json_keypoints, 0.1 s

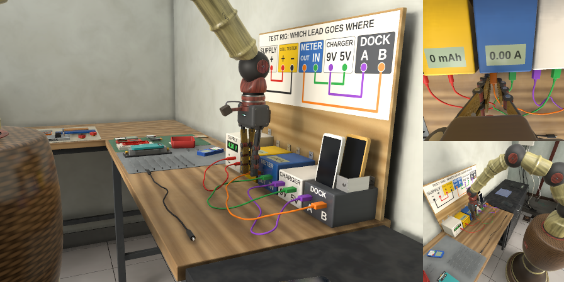R 615 -329 60, 0 0 -100, -57 -82 0, 16. Base. Camera -234 -738 328, 83 53 -20, 54 -84 0
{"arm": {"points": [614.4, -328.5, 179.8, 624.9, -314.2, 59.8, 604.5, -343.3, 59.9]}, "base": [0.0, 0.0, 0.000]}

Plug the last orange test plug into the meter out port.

{"arm": {"points": [619.2, -332.1, 182.1, 627.3, -325.3, 62.2, 615.8, -341.7, 62.2]}}
